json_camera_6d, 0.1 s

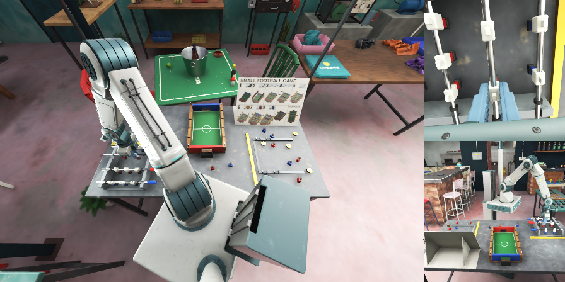R -410 73 828, -1 56 83, 1 -83 56, 13. Base. Head -67 56. Camera 813, 0 -56 -83
{"arm": {"position": [-0.410, 0.073, 0.828], "rotation": [-1.000, -0.010, 0.000, 0.009, -0.831, 0.556], "gripper": 0.013}, "base": [0.000, 0.000, 0.000], "head": [-1.174, 0.979]}

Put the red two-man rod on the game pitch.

{"arm": {"position": [-0.379, 0.040, 0.796], "rotation": [-1.000, -0.002, -0.004, 0.000, -0.831, 0.556], "gripper": 0.007}, "base": [0.000, 0.000, 0.000], "head": [-1.173, 0.978]}
